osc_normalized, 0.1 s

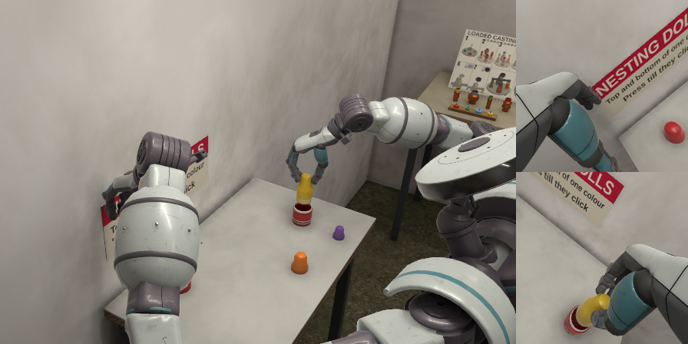R 690 -238 165, -1 1 -100, 94 34 -1, 28, tips 21 33 153, 30 81 155, 5 81 154. L 735 353 283, 0 0 -100, -100 0 0, 119, tips 22 14 152, 30 -130 154, 6 -130 154. Camera -74 974 1018, 53 -68 -51, -77 -64 5

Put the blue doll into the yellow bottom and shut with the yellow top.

[0.000, -0.001, -0.014, -0.004, -0.008, 0.000, 0.78, 0.000, 0.000, 0.000, 0.000, 0.000, 0.000, 0.000, 0.000, 0.000, -0.001, 0.000, 0.000, 0.000, 0.000, 0.000, -1.00, 0.000, 0.000, 0.000, 0.000, 0.000, 0.000, 0.000, 0.000, 0.000]
